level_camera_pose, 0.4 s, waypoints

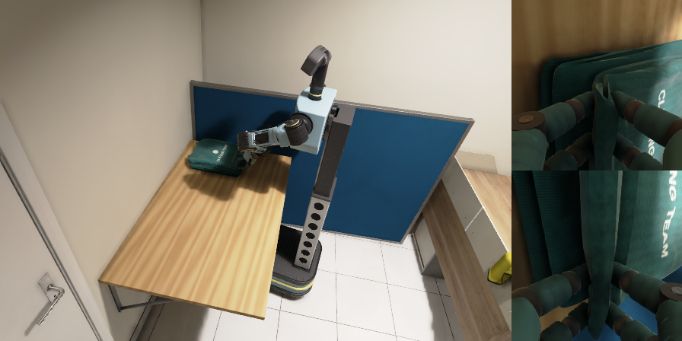R 23 1184 1721, -65 74 19, -73 -67 14, 2, tips 18 -6 130, 19 12 131, -19 9 132, -19 -9 130. L -12 1184 1530, -65 74 16, -73 -67 14, 2, tips 19 14 129, 19 -4 130, -19 -5 130, -19 16 130. Base. Camera 1259, 5 62 78, 100 -8 0
R506796680435574519427433514002t500500500i500500500m500500500r500500500 L497796633435574516427433514002t500500500i500500500m500500500r500500500 B500500500

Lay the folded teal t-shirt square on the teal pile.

R505796680436574519427433514000t501493503i500494499m500494498r500504500 L496796633435574516427433515000t499505504i500503500m500502500r500495501
